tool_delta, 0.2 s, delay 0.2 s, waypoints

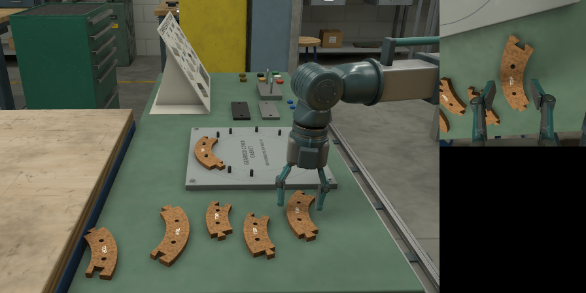R 154 439 709, -5 100 -1, 99 5 -15, 60. Base. Camera 473, 0 42 91, 100 0 0

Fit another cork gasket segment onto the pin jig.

R500498518495502500472 B500500500
